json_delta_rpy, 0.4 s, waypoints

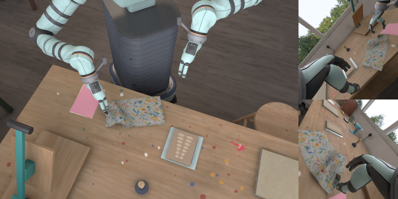R 410 -350 87, 0 0 -100, 100 -1 0, 48, tips 13 9 104, 18 69 105, 3 70 105. L 470 -30 212, 0 0 -100, -71 71 0, 48, tips 12 -9 104, 18 -69 105, 3 -70 105. Camera 888 -377 968, -41 20 -89, 42 91 1

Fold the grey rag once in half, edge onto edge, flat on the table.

{"right": {"position": {"x": 23.1, "y": -1.9, "z": -7.2}, "rotation": {"roll": 0.2, "pitch": 1.6, "yaw": -7.8}, "grip": 0.44, "thumb": {"thumb_x": 0.1, "thumb_y": 6.2, "thumb_z": 0.0}, "index": {"index_x": 0.0, "index_y": -7.1, "index_z": 0.0}, "middle": {"middle_x": 0.0, "middle_y": -7.1, "middle_z": 0.1}}, "left": {"position": {"x": 0.3, "y": -0.5, "z": 0.3}, "rotation": {"roll": 0.3, "pitch": -0.1, "yaw": 0.0}, "thumb": {"thumb_x": 0.0, "thumb_y": 0.5, "thumb_z": 0.8}, "index": {"index_x": 0.2, "index_y": -0.6, "index_z": 0.7}, "middle": {"middle_x": -0.1, "middle_y": -0.3, "middle_z": -0.1}}}
